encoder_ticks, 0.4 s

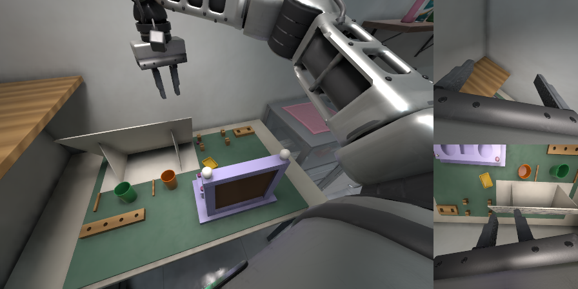R joints 108 21 -92 70 -76 100 -134, 519 -109 387, 0 0 -100, -6 100 0, 30. L joints 151 8 -105 45 -92 88 -134, 534 146 805, 85 27 -45, 30 -95 0, 110. Torso joints 481. Base. Head -29 46. Camera 111 -39 576, 61 -33 -72, -48 -88 0
3273,2292,1004,2847,1183,3185,526,30,3768,2135,853,2559,1000,3052,522,110,481,0,0,2048,1724,2568

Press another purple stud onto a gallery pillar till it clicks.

3274,2295,1003,2835,1187,3189,553,30,3768,2134,853,2559,1000,3052,522,110,481,0,0,2048,1724,2568
